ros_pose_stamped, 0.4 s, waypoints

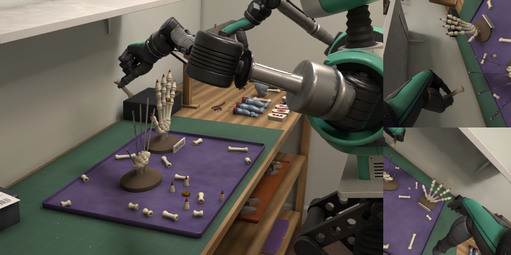R 461 -300 298, 0 0 -100, 100 0 0, 96, tips 15 -12 123, 21 106 124, 4 106 125, -13 107 122, -28 104 102. L 662 44 280, 63 34 -70, -46 89 1, 0, tips 15 -36 124, 16 -57 125, 7 -45 62, -10 -43 56, -22 -42 51. Base. Camera -6 1385 644, 31 -90 -31, -94 -34 3
right_pose: {position: {x: 0.4614, y: -0.3005, z: 0.2985}, orientation: {x: -0.707, y: -0.707, z: 0.000, w: 0.001}}
right_gripper: {position: 0.0960}
right_thumb: {thumb_x: 0.0150, thumb_y: -0.0120, thumb_z: 0.1231}
right_index: {index_x: 0.0211, index_y: 0.1057, index_z: 0.1242}
right_middle: {middle_x: 0.0040, middle_y: 0.1063, middle_z: 0.1253}
right_ring: {ring_x: -0.0125, ring_y: 0.1067, ring_z: 0.1216}
right_little: {little_x: -0.0281, little_y: 0.1044, little_z: 0.1022}
left_pose: {position: {x: 0.6622, y: 0.0436, z: 0.2798}, orientation: {x: -0.218, y: 0.896, z: 0.096, w: 0.374}}
left_gripper: {position: 0.0002}
left_thumb: {thumb_x: 0.0152, thumb_y: -0.0358, thumb_z: 0.1242}
left_index: {index_x: 0.0160, index_y: -0.0567, index_z: 0.1253}
left_middle: {middle_x: 0.0065, middle_y: -0.0452, middle_z: 0.0623}
left_ring: {ring_x: -0.0102, ring_y: -0.0432, ring_z: 0.0555}
left_little: {little_x: -0.0217, little_y: -0.0416, little_z: 0.0510}
base: {forward: 0.0000, left: 0.0000, turn_left: 0.000}

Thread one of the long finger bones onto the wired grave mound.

right_pose: {position: {x: 0.4608, y: -0.3005, z: 0.2982}, orientation: {x: -0.707, y: -0.707, z: 0.000, w: 0.000}}
left_pose: {position: {x: 0.6048, y: -0.0418, z: 0.2809}, orientation: {x: -0.116, y: 0.854, z: 0.106, w: 0.496}}
left_gripper: {position: 0.0004}
left_thumb: {thumb_x: 0.0159, thumb_y: -0.0432, thumb_z: 0.1216}
left_index: {index_x: 0.0171, index_y: -0.0498, index_z: 0.1232}
left_middle: {middle_x: 0.0065, middle_y: -0.0451, middle_z: 0.0621}
left_ring: {ring_x: -0.0103, ring_y: -0.0435, ring_z: 0.0552}
left_little: {little_x: -0.0210, little_y: -0.0407, little_z: 0.0518}
base: {forward: 0.0007, left: -0.0005, turn_left: -0.001}
